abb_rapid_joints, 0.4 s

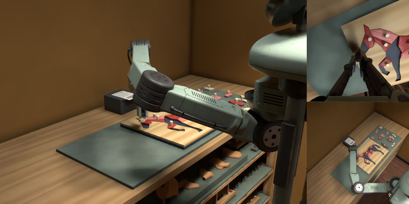R joints -54 111 81 98 67 95 -26, 715 6 98, -1 0 -100, -37 -93 0, 9. Torso joints 585. Base. Camera -169 979 617, 61 -72 -34, -76 -65 0
MoveAbsJ [-53.5,111.3,81.3,98.5,67.3,95.4,-26.0], vmax, fine, tool0;
g_MoveTo 8.9;
Set_torso [585.4];
Set_base [0.0,0.0,0.0];

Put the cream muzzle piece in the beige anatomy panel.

MoveAbsJ [-51.0,110.7,81.8,99.0,67.9,94.5,-32.9], vmax, fine, tool0;
g_MoveTo 0.3;
Set_torso [586.5];
